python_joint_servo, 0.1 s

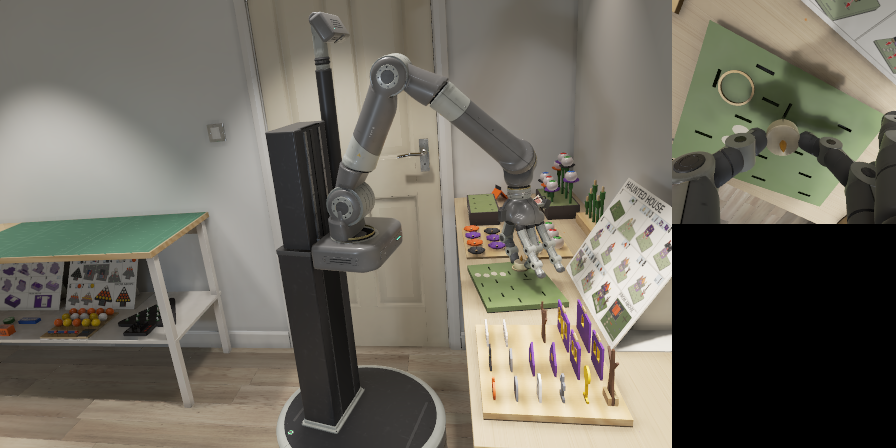R joints 1 19 7 115 -20 52 40, 540 35 79, 4 -3 -100, 72 -69 5, 31, tips 0 -29 175, 30 107 171, 0 25 178, -30 107 171. Torso joints 659. Base. Camera 685 -1289 649, -45 84 -31, 89 43 -12
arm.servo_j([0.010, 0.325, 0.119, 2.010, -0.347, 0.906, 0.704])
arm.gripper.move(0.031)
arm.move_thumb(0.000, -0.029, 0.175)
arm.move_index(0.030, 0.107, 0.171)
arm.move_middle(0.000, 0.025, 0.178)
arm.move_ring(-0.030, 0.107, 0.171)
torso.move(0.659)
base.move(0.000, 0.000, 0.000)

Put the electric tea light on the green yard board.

arm.servo_j([-0.125, 0.339, 0.075, 1.999, -0.347, 0.924, 1.086])
arm.gripper.move(0.016)
arm.move_thumb(0.000, -0.021, 0.173)
arm.move_index(0.030, 0.108, 0.170)
arm.move_middle(0.000, 0.011, 0.173)
arm.move_ring(-0.030, 0.108, 0.170)
